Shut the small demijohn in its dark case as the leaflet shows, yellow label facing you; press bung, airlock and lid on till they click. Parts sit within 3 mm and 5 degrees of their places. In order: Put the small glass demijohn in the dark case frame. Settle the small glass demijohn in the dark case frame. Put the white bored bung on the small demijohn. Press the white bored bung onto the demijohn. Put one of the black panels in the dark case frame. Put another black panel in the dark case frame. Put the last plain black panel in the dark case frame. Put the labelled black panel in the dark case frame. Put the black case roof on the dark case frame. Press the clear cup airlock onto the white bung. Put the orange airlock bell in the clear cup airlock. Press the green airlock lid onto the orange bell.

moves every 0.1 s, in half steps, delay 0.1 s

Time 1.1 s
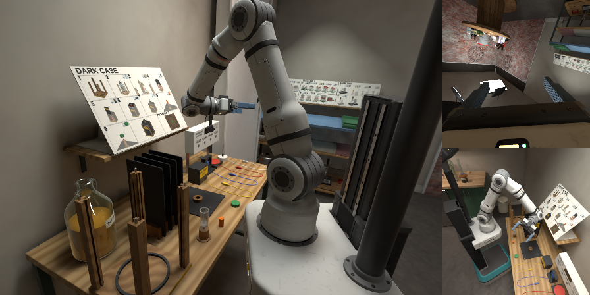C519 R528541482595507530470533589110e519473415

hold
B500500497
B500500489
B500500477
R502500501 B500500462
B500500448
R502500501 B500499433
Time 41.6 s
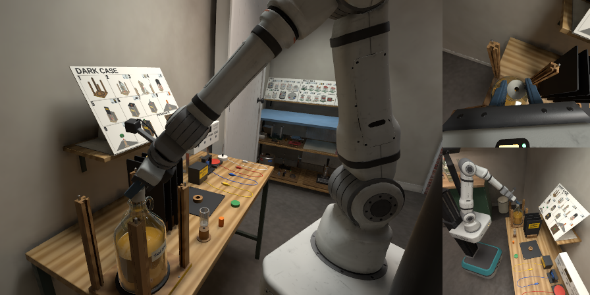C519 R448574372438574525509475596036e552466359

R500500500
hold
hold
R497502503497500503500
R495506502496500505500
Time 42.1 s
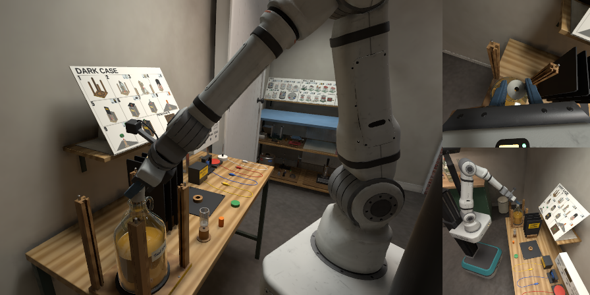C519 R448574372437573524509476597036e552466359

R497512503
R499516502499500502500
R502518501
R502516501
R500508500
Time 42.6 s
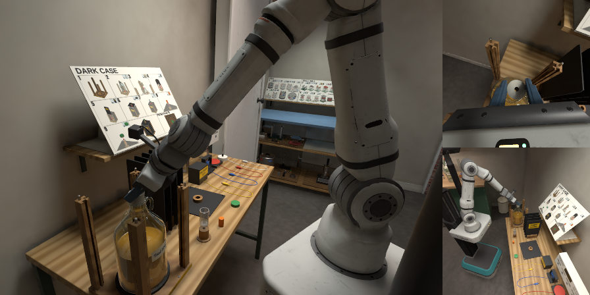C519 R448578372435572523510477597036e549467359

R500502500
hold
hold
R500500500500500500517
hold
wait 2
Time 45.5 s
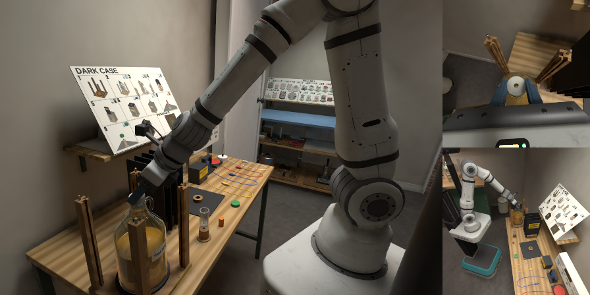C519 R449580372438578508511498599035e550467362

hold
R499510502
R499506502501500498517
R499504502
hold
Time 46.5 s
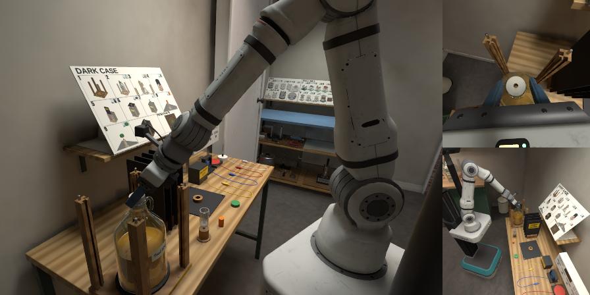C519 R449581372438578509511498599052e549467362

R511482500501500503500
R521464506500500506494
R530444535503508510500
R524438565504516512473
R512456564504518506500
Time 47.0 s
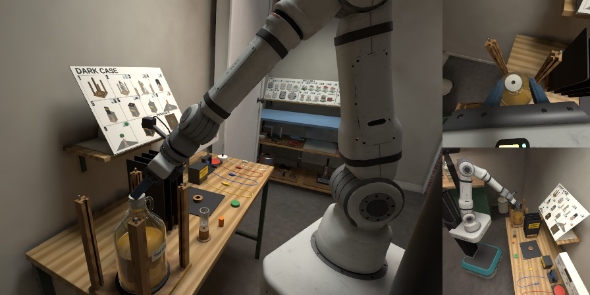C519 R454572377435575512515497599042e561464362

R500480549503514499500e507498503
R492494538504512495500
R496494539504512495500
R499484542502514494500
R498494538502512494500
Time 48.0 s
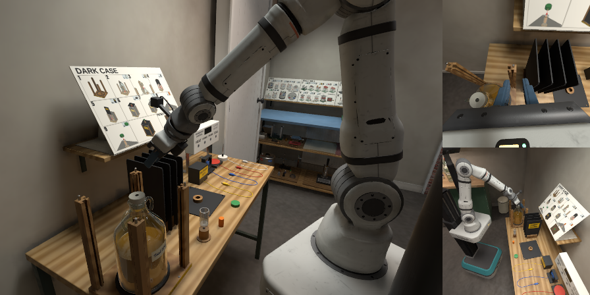C519 R452568399445578528536492593025e555466366

R480512565491510484500
R471518564483506487500
R466522562482504491500
R469520548488502493500
R480514529493502497500
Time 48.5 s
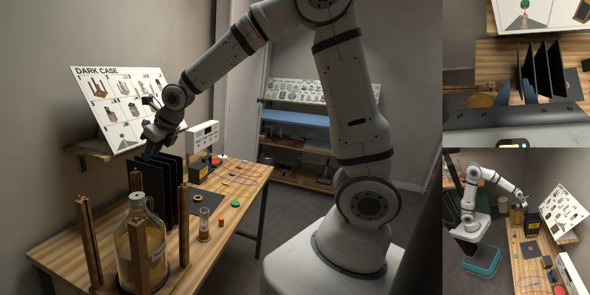C519 R445572416457588521542498591025e543471375

R491506512
hold
hold
hold
R495512502
R488528504501500498500
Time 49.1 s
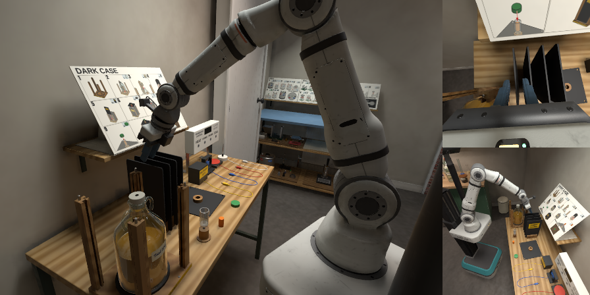C519 R443574418457588520542500591025e540472376

R483540506
R483540506
R485536505
R488528504
R492516503
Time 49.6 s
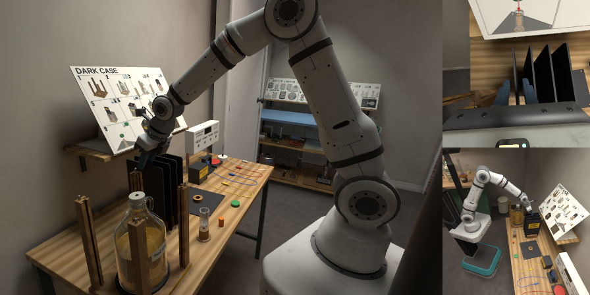C519 R439583419458589520542500591025e533477379

hold
hold
R501500498500500500475
hold
hold
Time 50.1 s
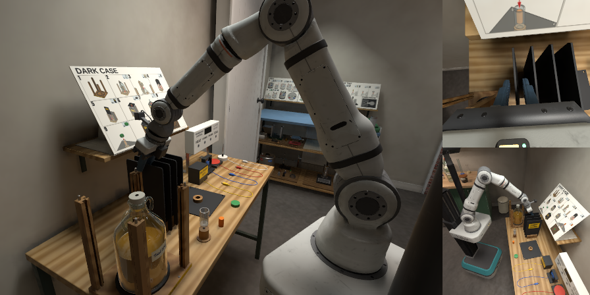C519 R438584420458589520542500591024e532477380

hold
hold
hold
hold
hold
R505480498
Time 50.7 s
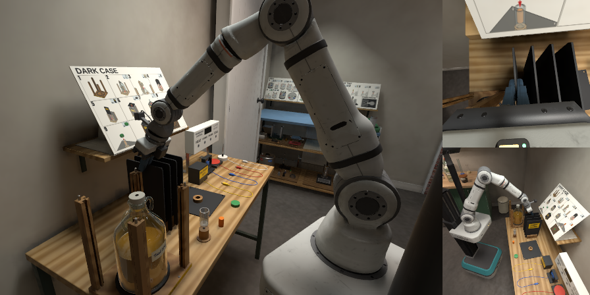C519 R438584420458589520542500591004e532477379

R510456495
R515422495
R515398493
R515380493
R515370493
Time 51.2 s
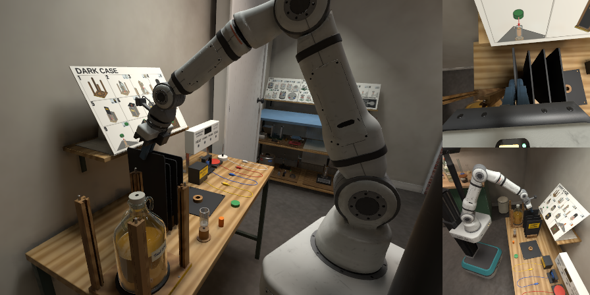C519 R441567418458589520542500591004e543471375

R513366494
R511366494
R507370492501498498500
R504378491501492498500
R495396485500476496500
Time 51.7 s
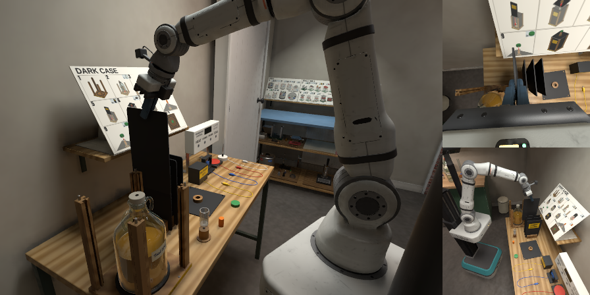C519 R444533416459589519541499591004e554466370

R489412479499460491500
R482430474500450489500
R479442471499446491500
R478450468498444493500
R477454464500444496500
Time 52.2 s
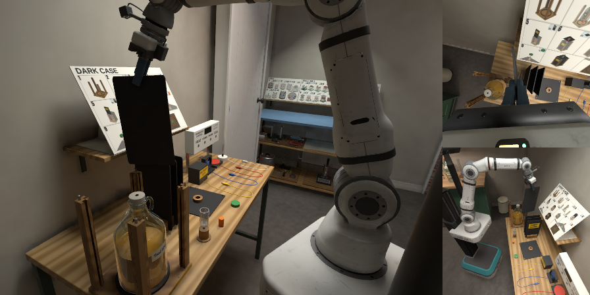C519 R441513410461592503502498600004e548469373

R478460457499446497500
R479464454498446499500
R481470450496444499500
R481476448496444500500
R480484445495444502500
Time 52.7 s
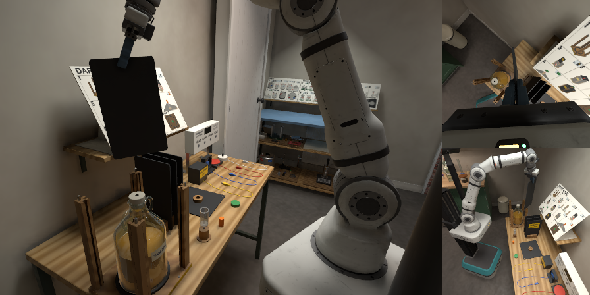C519 R435503398467593482454500589004e537474376

R483490444496444505500
R485500445496446505500
R485510445493448506500
R487524450493452506500
R490534460493460506500
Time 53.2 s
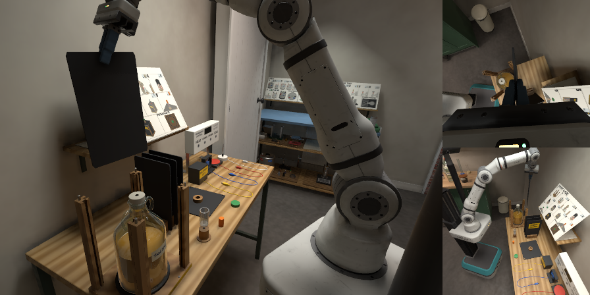C519 R431503384476590464417501556004e529478377

R495538474496476505500
R497532490499490502500
R501518498
hold
hold
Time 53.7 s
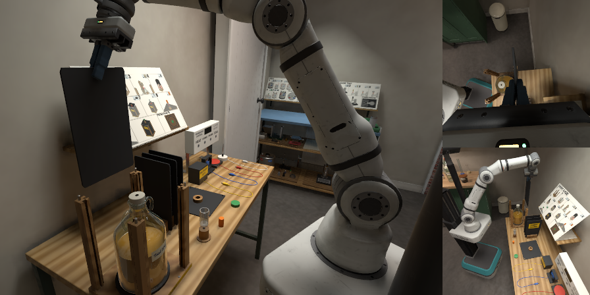C519 R430511379480589459410500543004e528479376

hold
R503508497498500499500
R507520494496498500500
R507526494
R503528497
R501528498
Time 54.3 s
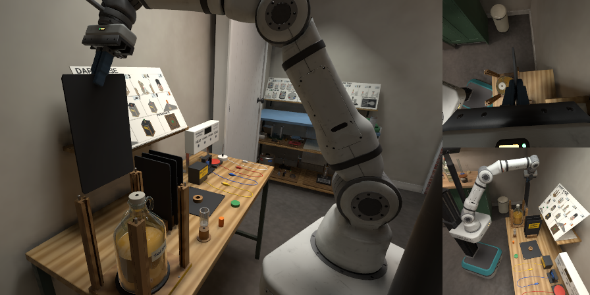C519 R431515378480588457409500542004e530477376

R500526500
R502514501
hold
hold
hold
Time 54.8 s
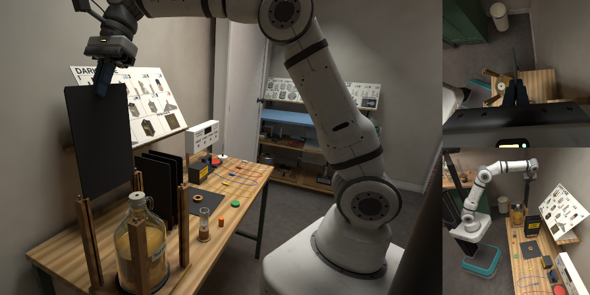C519 R431519378480588457409500542004e531477375

R500530500
R500564500
R500592500
R500602500
R502610501
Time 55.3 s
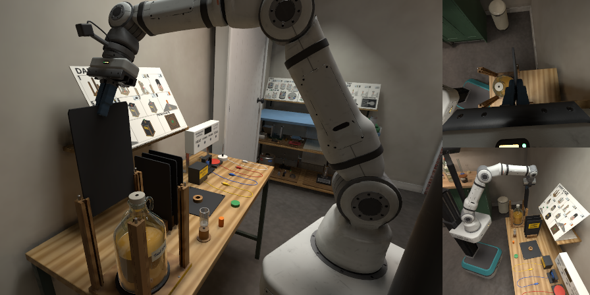C519 R431536378480588457409500542004e531477375

R502610501
R500610500
R500610500
R500608500
R502602501
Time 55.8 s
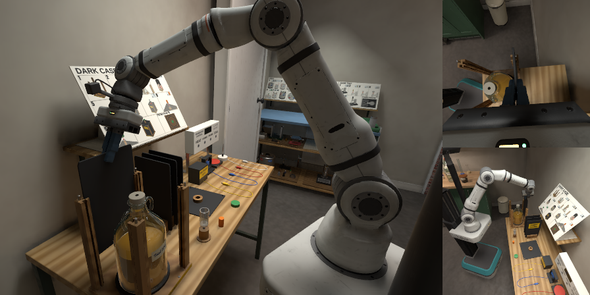C519 R431566378480588457409500542004e526481377

R502588501
R500570500
R500548500
R502530501
R502516501
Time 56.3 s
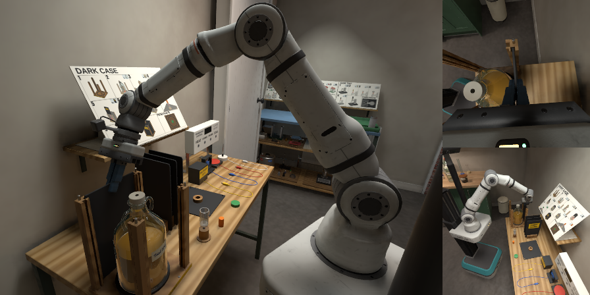C519 R431582378480588457409500542004e520485379

hold
R500502500501500498500
hold
hold
R500500500500500500500
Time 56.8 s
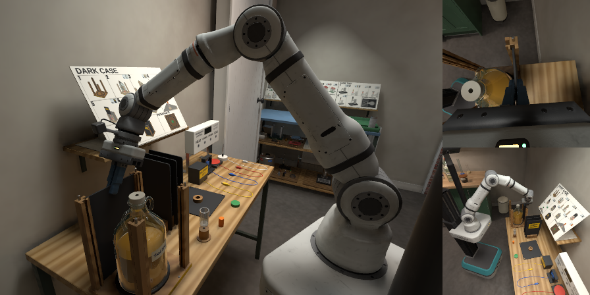C519 R431583378480588457409501542004e520485379

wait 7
R500500500500500500520
hold
hold
hold
hold
hold
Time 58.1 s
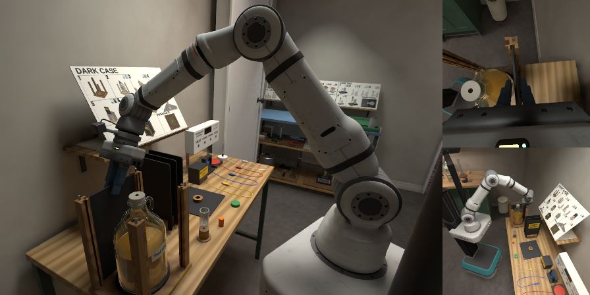C519 R431583378480588457409501542024e520485379

hold
hold
R505482508
R510464519500502500500
R516448532503512499500
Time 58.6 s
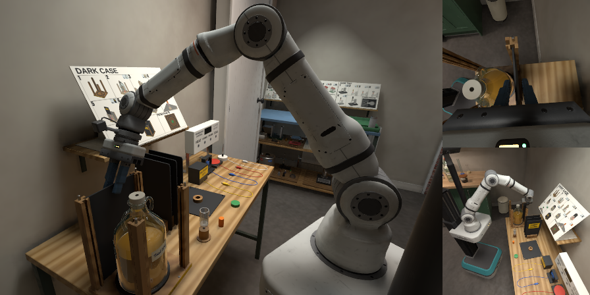C519 R432579380480588457410501543024e522484380

R517446541503522497500
R517454545505538493500
R518468548507548494500
R518480548507554494500
R519486550506556496500
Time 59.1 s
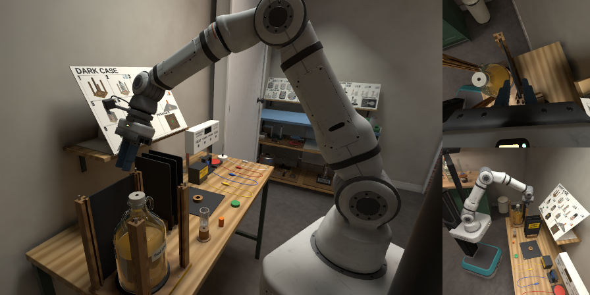C519 R436569392471591469429502571024e532477379

R519490552505556498500
R519494552504556500500
R519498550504556501500
R521504551504556501500
R519510552503556503500
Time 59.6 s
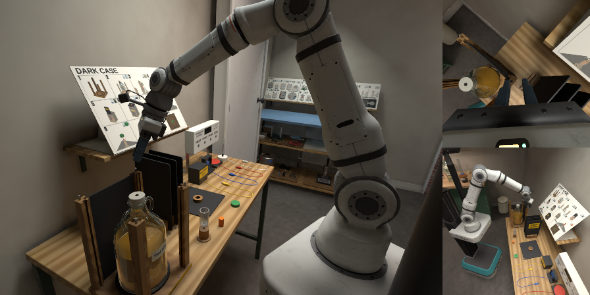C519 R441568405461592490473499596024e540473377

R519512552502556505500
R519516550502556507500
R519516550501554509500
R518514548500552511500
R516514542500548511500
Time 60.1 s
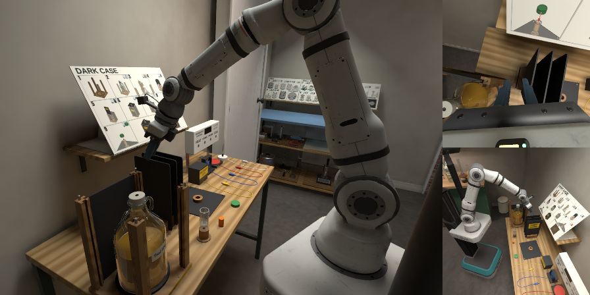C519 R446572419456589512522498597024e543471377

R513512533501538509500
R510508525499528508500
R507504515
R504500506499506502500
R500500500
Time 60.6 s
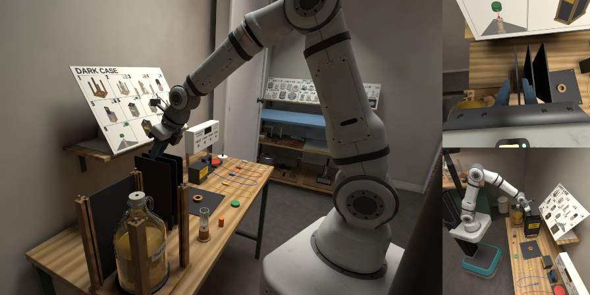C519 R448574425454586521543501590024e544471378

hold
R497502501
R493512506
R486526510503500499500
R481536512
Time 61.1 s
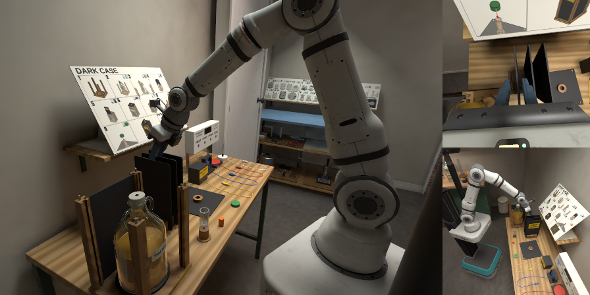C519 R446577426455586522543500590024e541472379

R477538510
R481532510500498500500
R486526510
R492514505
hold
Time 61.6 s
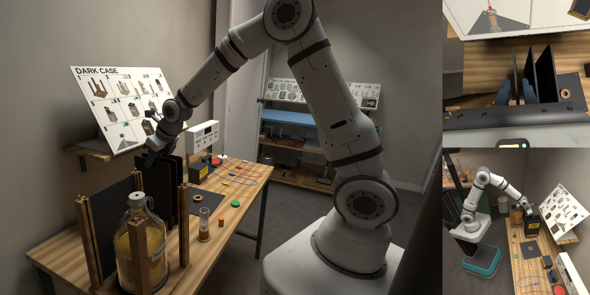C519 R442584428455587522542499591024e535476382

R500500500
R502500501500500500477
hold
hold
hold
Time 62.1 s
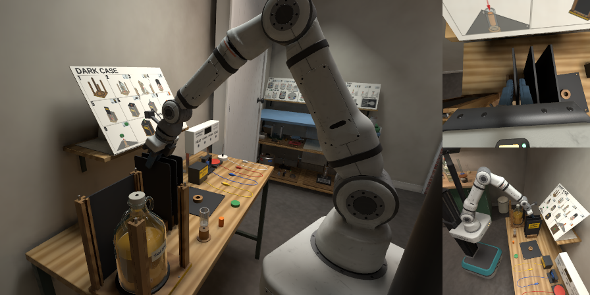C519 R442584428455587522542499591004e535477383

hold
hold
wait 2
R505480498
R510456495
R514424492
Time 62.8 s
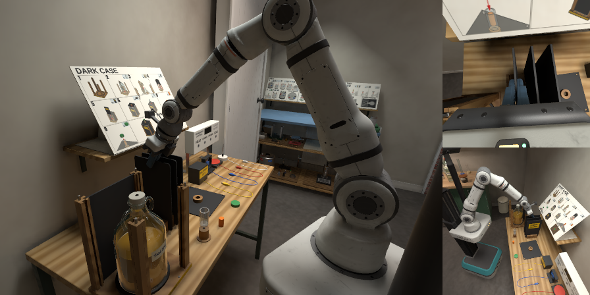C519 R442582428455587521542500591004e537475381

R515400493
R515380493
R515368493
R514366492
R511366494
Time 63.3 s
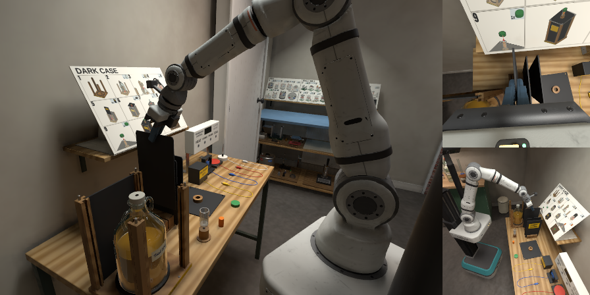C519 R446554426455587521542500591004e552468374

R510366495
R509366493500502500500
R504372472500504500500
R497382447501506498500
R495394423501506498500
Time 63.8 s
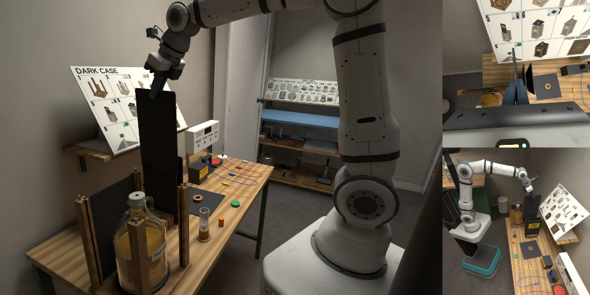C519 R449520421456587522544500590004e559465368

R498406409498504499500
R502424394
R505440380
R508454372500496500500
R507462370500494500500
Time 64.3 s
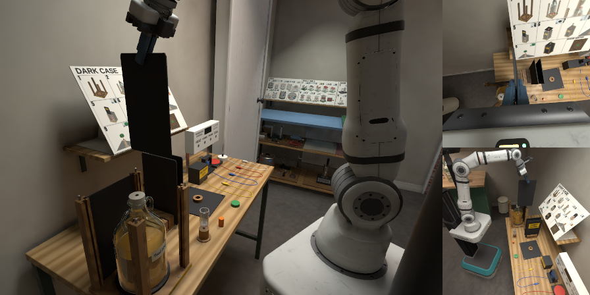C519 R449499395457587523546499589004e565463362

R495478372499494502500
R480500373499494502500
R461528383
R450548400
R456556425
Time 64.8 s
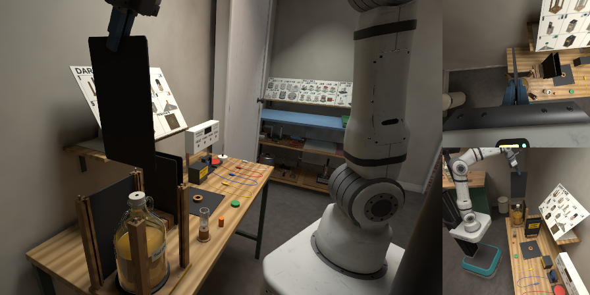C519 R445498363456587522543499590004e561464357

R467556447
R483548472499500502500
R494538489
R500520500
R502506501
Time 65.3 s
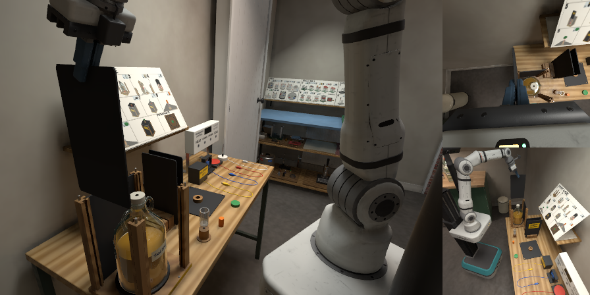C519 R439511353455587522543499590004e558465355

hold
hold
R504508501500498500500
R506518502
R504526500
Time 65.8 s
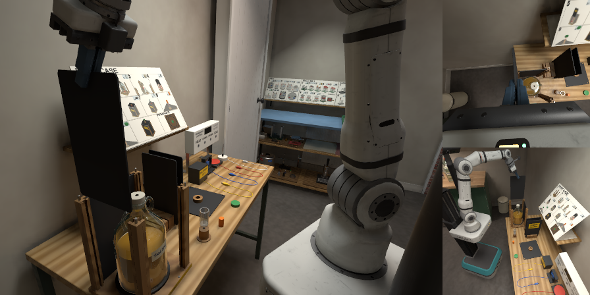C519 R440513353455587521542499591004e559465356

R503528499
R501528498
R502524501
R502514501
hold
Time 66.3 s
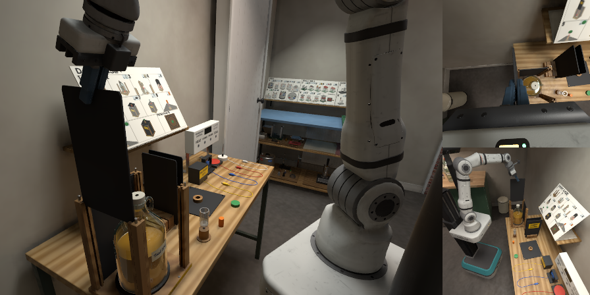C519 R440519353455587521542500591004e559465356

hold
R500530500
R500564500
R500592500
R500602500
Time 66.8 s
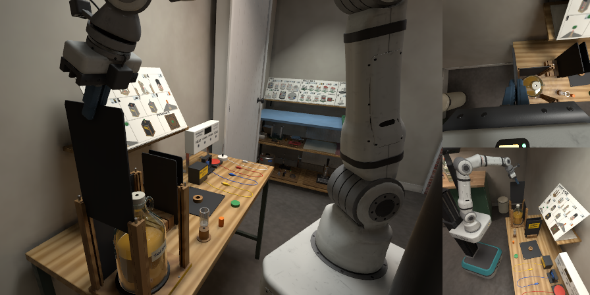C519 R440531353455587521542499591004e558465355

R501610498
R500612500
R501610498
R502610501
R503608499
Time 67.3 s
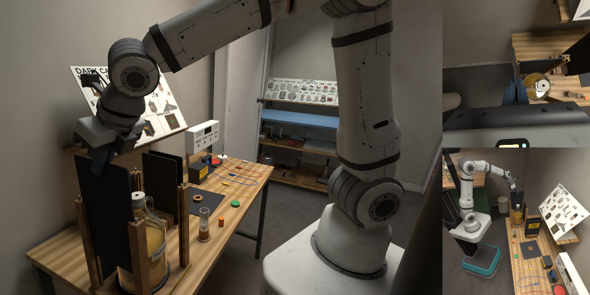C519 R440560353455586522542499591004e549467354

R501604498
R501588498498498499500
R503570499
R503550499
R501532498
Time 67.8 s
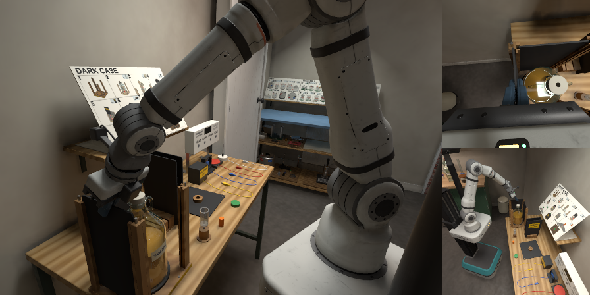C519 R440581353455587521542500591004e539472353

R501516498
hold
hold
hold
R500502500498500499520
hold
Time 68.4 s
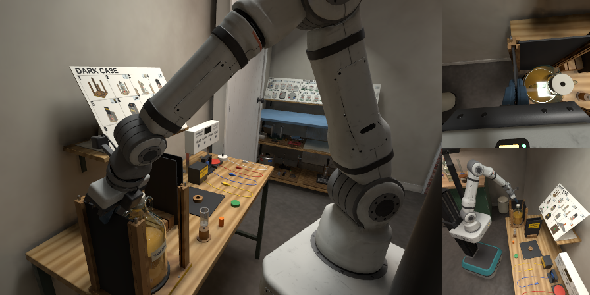C519 R440583353455587521542500591004e538472352

hold
hold
hold
hold
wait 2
R508482495
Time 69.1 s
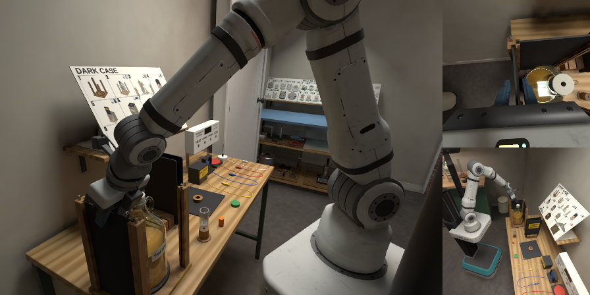C519 R440583353455587521542500591024e537472352

R519462494
R533440504500498500500
R540432524
R539438562
R533454598499500497500
